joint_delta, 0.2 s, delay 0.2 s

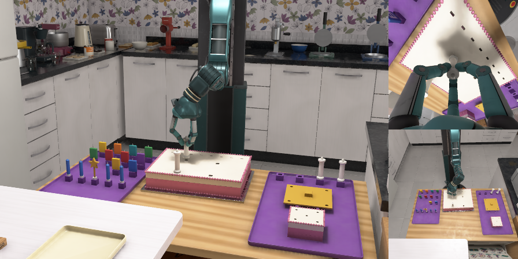R joints 4 12 94 -40 -96 -108, 450 -102 137, 0 -1 -100, -10 100 -1, 9, tips 0 -13 150, 11 6 150, -11 6 150. Torso joints 840. Base. Camera 1989 38 653, -95 -7 -29, -8 100 1

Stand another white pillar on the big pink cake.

R501499466502527522512t500525483i469482474m530483474 B500500500
